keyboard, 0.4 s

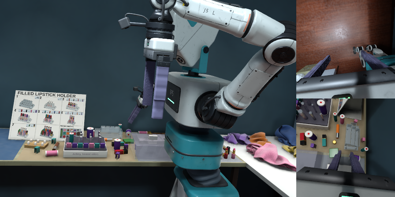R -68 484 1790, -44 90 -3, -15 -4 99, 36. L 23 149 698, 0 100 0, -17 0 99, 128. Base. Camera 1390, 2 18 98, 100 -9 0

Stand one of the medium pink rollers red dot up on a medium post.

R> d68 f33 w72 i2 q3 j6
